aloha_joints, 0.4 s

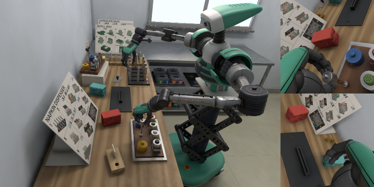R joints 91 52 -73 101 83 -65 8, 558 -135 233, 0 0 -100, 76 65 0, 51, tips 15 13 124, 24 80 125, 6 80 125, -10 40 66, -22 39 59. L joints 110 81 -112 104 104 -45 -24, 501 336 127, -1 0 -100, -78 63 0, 17, tips 16 -32 123, 23 -64 124, 6 -64 124, -10 -42 56, -22 -42 51. Torso joints 237. Base. Camera 611 1064 751, -10 -84 -53, -99 8 7
[1.922, 1.421, -1.958, 1.807, 1.817, -0.793, -0.418, 0.18, 0.016, -0.032, 0.123, 0.023, -0.064, 0.124, 0.006, -0.064, 0.124, -0.010, -0.042, 0.056, -0.022, -0.042, 0.051, 1.580, 0.904, -1.268, 1.757, 1.445, -1.141, 0.139, 0.54, 0.015, 0.013, 0.124, 0.024, 0.080, 0.125, 0.006, 0.080, 0.125, -0.010, 0.040, 0.066, -0.022, 0.039, 0.059, 0.237, 0.000, 0.000, 0.000]

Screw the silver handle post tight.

[1.820, 1.249, -1.864, 1.505, 2.249, -1.123, -1.257, 0.02, 0.019, -0.066, 0.106, 0.021, -0.048, 0.118, 0.005, -0.048, 0.117, -0.010, -0.042, 0.056, -0.021, -0.041, 0.052, 1.580, 0.907, -1.267, 1.761, 1.446, -1.142, 0.139, 0.53, 0.015, 0.013, 0.124, 0.024, 0.080, 0.125, 0.006, 0.080, 0.125, -0.010, 0.040, 0.066, -0.022, 0.039, 0.059, 0.237, 0.000, 0.000, 0.000]
